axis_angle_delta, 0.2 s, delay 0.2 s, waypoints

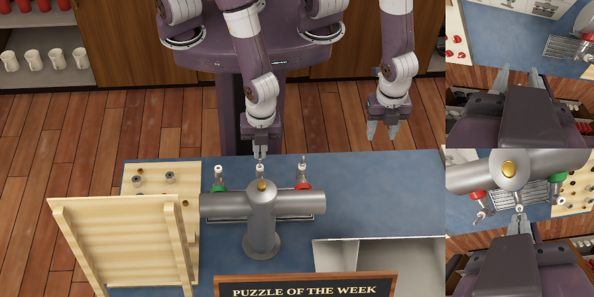R 385 10 299, -1 -1 -100, 0 -100 1, 7. L 352 316 317, -1 0 -100, -1 -100 0, 44. Base. Camera 1235 -33 1326, -64 -4 -76, 0 100 -5

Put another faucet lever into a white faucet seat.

right position: 0.0 0.0 -1.4; rotation: 0.99 0.15 0.07 0.5; gripper: 0.0
left position: -0.1 0.0 0.0; rotation: 0.30 -0.28 -0.91 0.9; gripper: 4.4
base: 0.1 0.1 0.1
